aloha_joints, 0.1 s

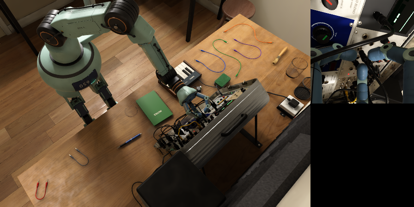R joints -31 54 98 38 -69 -8, 660 251 206, 99 -7 -9, 8 -15 99, 20, tips 0 -18 132, 16 9 132, -16 9 133. Torso joints 292. Base. Camera 880 -187 1099, -39 31 -87, 66 75 -3
[-0.542, 0.939, 1.716, 0.663, -1.203, -0.139, 0.14, 0.000, -0.018, 0.132, 0.016, 0.009, 0.132, -0.016, 0.009, 0.133, 0.292, 0.000, 0.000, 0.000]

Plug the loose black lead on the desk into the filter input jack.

[-0.542, 0.932, 1.719, 0.667, -1.188, -0.138, 0.14, 0.000, -0.018, 0.133, 0.016, 0.009, 0.132, -0.015, 0.009, 0.133, 0.292, 0.000, 0.000, 0.000]
